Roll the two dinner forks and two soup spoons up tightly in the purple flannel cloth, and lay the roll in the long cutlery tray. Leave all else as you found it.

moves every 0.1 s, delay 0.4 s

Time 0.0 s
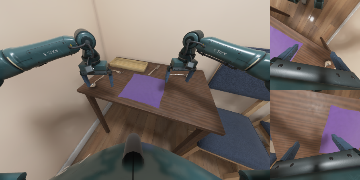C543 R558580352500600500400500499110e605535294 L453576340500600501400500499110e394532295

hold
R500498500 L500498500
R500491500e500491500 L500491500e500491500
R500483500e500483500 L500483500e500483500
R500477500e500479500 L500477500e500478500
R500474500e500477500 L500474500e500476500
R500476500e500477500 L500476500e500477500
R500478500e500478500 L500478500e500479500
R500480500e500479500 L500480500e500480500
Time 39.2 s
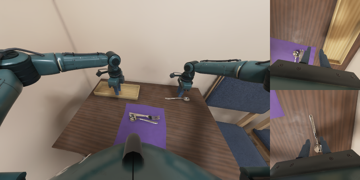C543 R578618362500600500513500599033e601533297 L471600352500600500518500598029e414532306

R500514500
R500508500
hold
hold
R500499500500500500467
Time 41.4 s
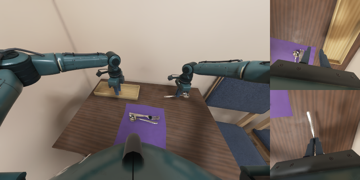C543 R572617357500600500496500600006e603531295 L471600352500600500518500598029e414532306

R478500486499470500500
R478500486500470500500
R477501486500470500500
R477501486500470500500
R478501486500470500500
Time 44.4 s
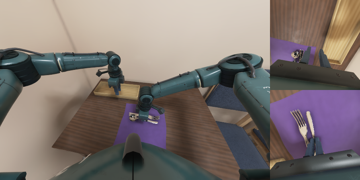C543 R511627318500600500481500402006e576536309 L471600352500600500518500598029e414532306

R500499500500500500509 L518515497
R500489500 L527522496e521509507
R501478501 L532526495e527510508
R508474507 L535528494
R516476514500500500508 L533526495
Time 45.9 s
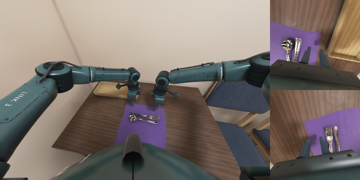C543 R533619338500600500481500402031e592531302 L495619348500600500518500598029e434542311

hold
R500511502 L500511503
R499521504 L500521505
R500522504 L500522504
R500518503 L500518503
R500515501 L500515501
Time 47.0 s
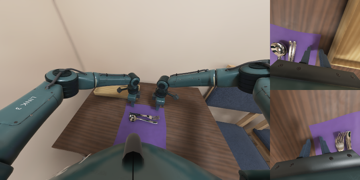C543 R537630342500600500481500402031e590538304 L495629350500600500518500598029e437549310

R500502500500500500490 L500503500500500500491
R500503500500500500480 L500502500500500500481
hold
hold
R501503501500500500497
hold
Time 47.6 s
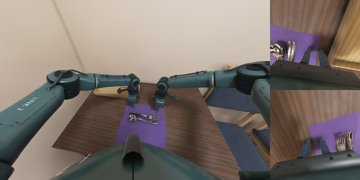C543 R536631342500600500481500402027e590539304 L495630350500600500518500598023e437550310

R501503501500500500504
hold
hold
R500503500500501500495 L500502500500500500495
R500503500500501500495 L500502500500500500495
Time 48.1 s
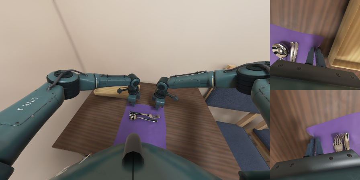C543 R536631342500600500481500402006e590539304 L495630350500600500518500598009e437550310

hold
hold
hold
hold
hold
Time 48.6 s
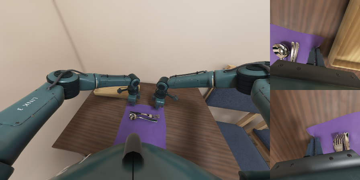C543 R536631342500600500481500402002e590539304 L495630350500600500518500598002e437550310

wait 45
R500492497e501491500 L499492497e497490501
R500482493 L498482494501500500500
R498476490503500499500 L498476491503500499500
R497479486507500498500 L497479486506500499500
R496482481511500497500 L496482481511500498500
R496486475515500497500 L495485476514500498500
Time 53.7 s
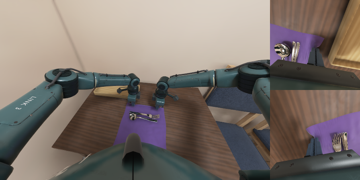C543 R536629341500600500481500402002e590538303 L495628349500600500518500598002e437548310

R495491473517500497500 L494491472516500498500
R495497474516500497500 L494497472516500497500
R496502477514500497500 L495502475514500497500
R496506480512500498500e489505507 L495505479513500498500e494499497
R497509483510500498500e490511507 L496508482510500498500
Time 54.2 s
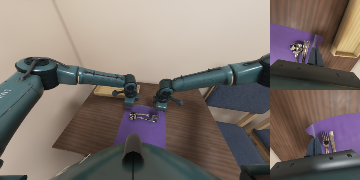C543 R535619332504599516481517403002e595529300 L493618340503599516518484597002e425538309

R498510485508500498500e493521505 L497509484508500498500
R498512487507500499500e497527504 L498511486507500499500
R498511489506500499500 L498510488506500499500
R498507493 L499507493
R499503498501500500500 L499503498501500500500
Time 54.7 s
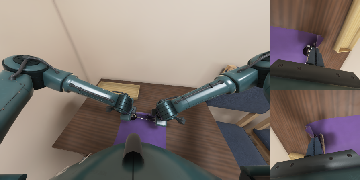C543 R532621319508590542483543411002e592530303 L490619326508590542517457589002e419536308

hold
hold
hold
L500500500
R500500500500500500513 L500500500500500500513
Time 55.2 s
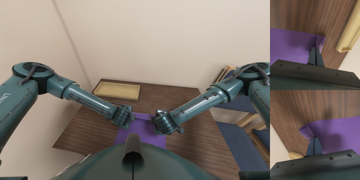C543 R531625315509587549484550415002e590540304 L490624322510587549516450585002e420541308

hold
hold
hold
R500499498500500500507 L500499498500500500507
R499493491497500500500 L498494490497500501500
R497488482493500501503 L496489482493500502504
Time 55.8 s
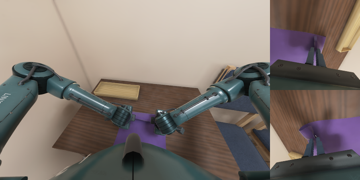C543 R531625315509587549484550415015e590540304 L490624322510587549516450585013e420541308

R495490476490500502500 L495491476489500502500
R495495473488500502500 L495496473487500502500
R494500471486500502500 L495501471485500503500
R493503467484500503503 L494504467484500503500
R493505465483500504500 L494505466483500503500
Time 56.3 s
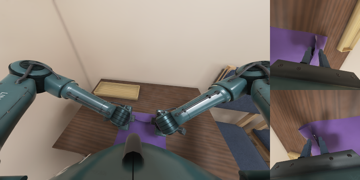C543 R531622311509589544483545412026e590538304 L489621318508589545517455587026e419539308

R494505465482500504500e503504498 L493505466483500503503e500501500
R494505466483500503500 L494505467483500503500
R494504468484500503500 L494504469484500503500
R495503474486500502500 L495503475487500503500
R496503481490500502503 L497502481491500502500
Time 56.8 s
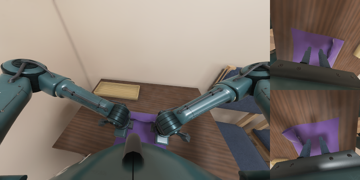C543 R527622294503598518481518403029e592539303 L486621301503598517519482597026e417539307

R498502490495500501500 L499501490495500501500
hold
R500500500
hold
hold
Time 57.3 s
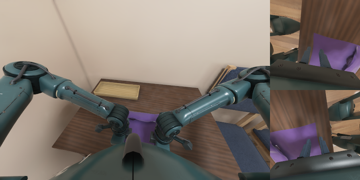C543 R524624278498600491481491402030e593542302 L483623286498600491519509598029e416541307

hold
R500506501504500499500 L499506500504500499500
R500512502507500499500 L499512500507500499500
R500512501507500499500 L500513499507500499500
R501511501505500499500 L501512500505500499500
R500512501503500500500 L500511500503500499500
R500512501 L500511500
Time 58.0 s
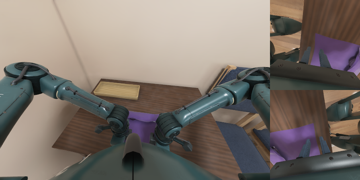C543 R524625277499600492481492402032e592543303 L483624285498600492519508598029e416541307

R500507500 L500507500
hold
hold
R500503500499500500489 L500503500499500500491
R500502500499500500479 L500502500499500500481
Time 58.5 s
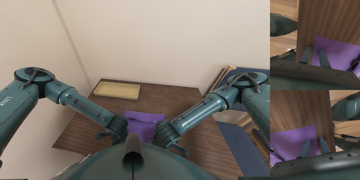C543 R524631278500600500481500402031e589548303 L483630285500600501519499598029e418546307

hold
hold
hold
hold
L499502499
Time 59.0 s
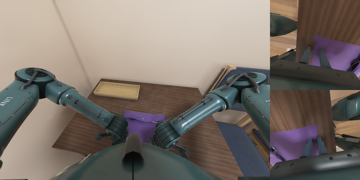C543 R524631278500600501481501402014e589548304 L483630285500600501519499598029e418546307

hold
hold
R501502499499500500495 L499502499499500501495
R501502499499500500495e498497501 L499502499499500501495
Re498498501
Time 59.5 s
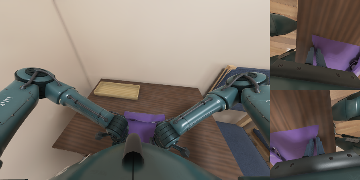C543 R524631278500600501481501402011e589548304 L483630285501600501519499598010e418546307

hold
hold
hold
hold
hold
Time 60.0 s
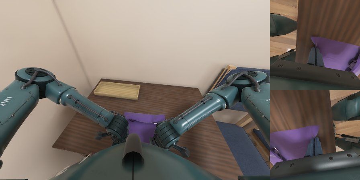C543 R524631278500600500481500402004e589547304 L483630285500600501519499598002e418545307

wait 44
R501492505498500500500 L500493505498500500500
R503482511 L501483511497500501500
R503477516497500501500 L503477516497500501500e498478501
R504475519496500501500 L504476518497500501500
R505472527496500500500 L505473526497500501500
R506471534496500500500 L506472533496500501500
R508475540494500501500 L507475539494500501500
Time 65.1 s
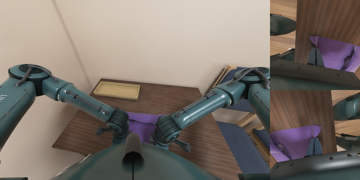C543 R525626281500600498481498402003e591543303 L483625288499600498519502598002e417543307

R509482545493500502500 L508481543493500501500
R509491549492500502500e503497498 L509489547492500501500
R509499548491500501500e493502505 L509497547492500501500
R508505542492500501500e491508507 L509504543492500502500
R507510536492500502500e489512508 L508508538493500502500
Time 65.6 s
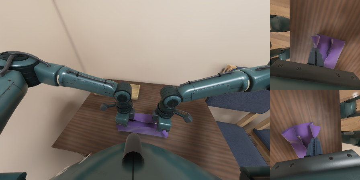C543 R528611299498599488481488403003e599532298 L487611306498599489519511598002e417533307

R506514532493500502500 L507512533493500501500
R505517529493500501500 L505516529493500501500
R505519525493500501500 L504519526494500502500
R505519523494500501500 L505520525495500501500
R504517518494500501500 L504519521499500500500
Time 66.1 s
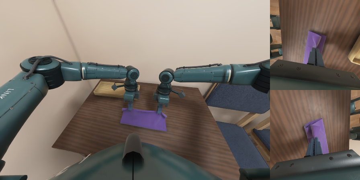C543 R532612321495596473481473406003e597534300 L491610327495597475518526595002e429538310

R502516515494500501500 L503518517505499500500
R502515513495500501500 L502517515508499499500
R502513511495500501500 L502515513507500499500
R502508507 L501509508
hold
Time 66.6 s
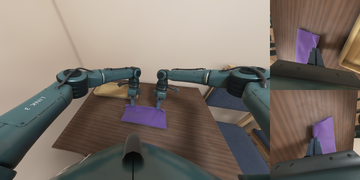C543 R535622335492591459482458411003e587544305 L493621342494594465518535592002e446549310

L500500500501500500500
L500500500
hold
R500500500500500500513 L500500500500500500513
L500500500
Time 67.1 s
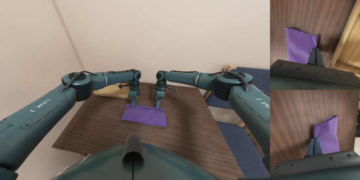C543 R536627339491588454483453413003e581550307 L494626346495596472518528594002e448551309

hold
hold
R500499501500500500510 L500499500500500500510
R501492503504500499500 L501492503e502491500
R502484505508500498520 L500483506501500500521e501486502
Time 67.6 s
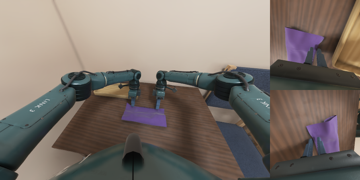C543 R536627339491588454483453413016e581550307 L494626346495596473518527594014e448551310

R504480500512500497500 L496478501503500499500
R504480491514500497529 L491479491505500499534
R504482482515500497500 L486482482508500499500
R505487475515500498532 L483487473510500498534
R504494467515500498500e528480482 L483495469511500498500
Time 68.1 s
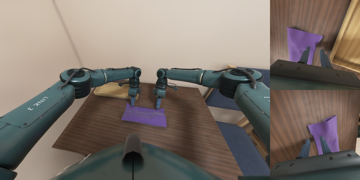C543 R536622340493592462482461410039e583546306 L494621348495597474518526595038e448548310

R503499461513500498524e523483483 L485501468510500498524
R502502464510500498500e517491487 L488503472508500498500
R502503473507500498500e512496491 L491503478506500498500
R500502484504500499500 L495501488
R500501494
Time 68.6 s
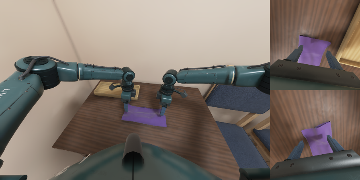C543 R539616327498599490481490402084e600535298 L486615335498600492518508598083e426537310

L500500500
hold
hold
hold
R502512501 L501512499
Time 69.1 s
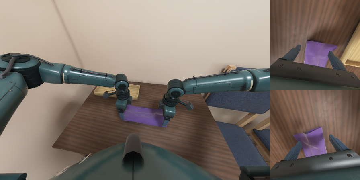C543 R540616317500600500480500402094e605532294 L483616328501600500518500598094e416534307

R504523502 L503523498
R504525501 L503525498
R503522501 L502522499501500500500
R502519501 L501519499
R501516500 L501516500e504505501
R500510500 L500509500
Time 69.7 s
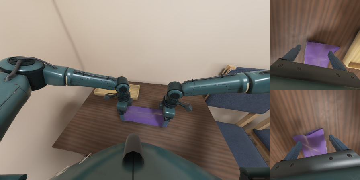C543 R540621318500600499480499402094e605535294 L483621327500600499518501598094e417538307

L500503500
hold
R500500500500500500494 L500500500500500500494
hold
R500500500500500500494 L500500500499500500494
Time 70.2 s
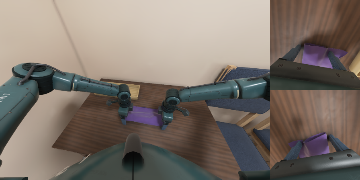C543 R541631318500600499481499402094e603540295 L484630327500600500518500598094e420542308

R500500500500500500494 L500500500499500500494
L500501500500500500494
R500500500500500500494 L500501500500500500494
L500500499500500500494
R500500500500500500494 L500500499500500500494
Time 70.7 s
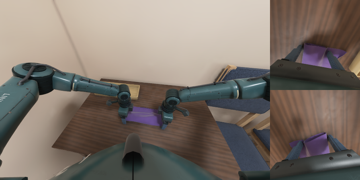C543 R541631318500600500481500402088e603540295 L484630327500600500518500598086e420542308

L500500500500500500494
R500500500500500500494 L500500500500500500494
L500500500500500500494
R500500500500500500494 L500500500500500500494
L500500501500500500494
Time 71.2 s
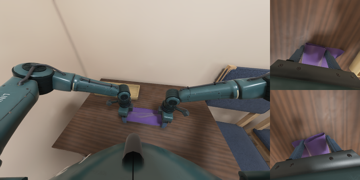C543 R541631318500600500481500402070e603540295 L484630327500600500518500598070e420542308

R500500500500500500494 L500500500500500500494
L500501500500500500494
R500500500500500500494 L500501500500500500494
L500500500500500500494
R500500500500500500494 L500500500499500500494
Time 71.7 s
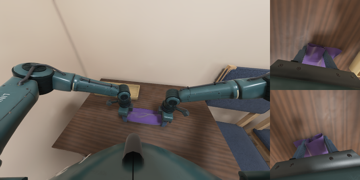C543 R541631318500600500481500402058e603540295 L484630327500600500518500598056e420542308

L500500500499500500494
R500500500500500500494 L500500500500500500494
L500500499500500500494
R500500500500500500494 L500500499500500500494
L500500500500500500494
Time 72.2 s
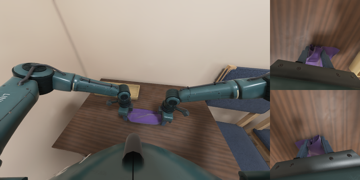C543 R541631318500600500481500402040e603540295 L484630327500600500518500598040e420542308

R500500500500500500494 L500500500500500500494
L500500500500500500494
R500500500500500500494 L500501500500500500494
L500501500500500500494
R500500500500500500494 L500500500500500500494
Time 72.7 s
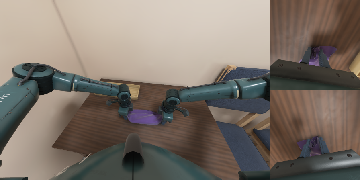C543 R541631318500600500481500402028e603540295 L484630327500600500518500598026e420542308

L499500500500500501495
R500500500500500500497 L499500500500500501496
hold
R500500500500500500497 L500501500500500500497
hold
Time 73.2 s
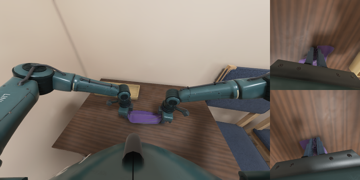C543 R541631318500600500481500402010e603540295 L484630327500600500518500598012e420542308

hold
hold
hold
R501488500500500500504e502491500 L500488500500500500504
R500475500 L500475500
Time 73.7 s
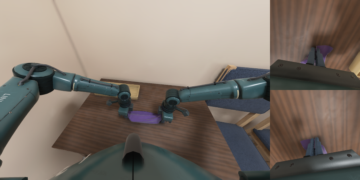C543 R541631318500600500481500402004e603540295 L484630327500600500518500598005e420542308

R498468500 L499468501
R495468502 L495468503
R485472508 L485471509
R473479515 L473479514
R463489521500499500500e467494522 L463489519
R456497524500499500500e457499525 L456497523e472497487
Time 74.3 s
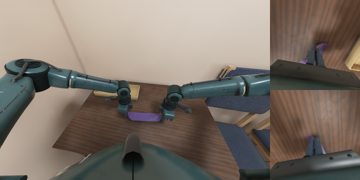C543 R541625318500600500481500402004e605535294 L484624327500600500518500598005e418538308

R454499525e455503523 L454500524499499500500e475498487
R454500525e454505520 L453499525500499500500e477500487
R454500525500499500500 L454500524e480502488
R454500525 L454501524e483503489
R455500525 L454500524500499500500e486502490
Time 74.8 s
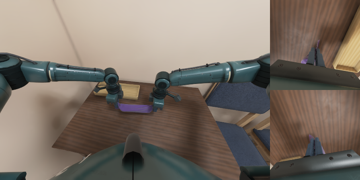C543 R525612327500600499482499402004e591531303 L468612335500600500518500598005e406532302

R458500524 L457499522
R465500519501499501500 L465499518
R475500514 L476500512
R488500508 L488500507
R497500502 L496500502
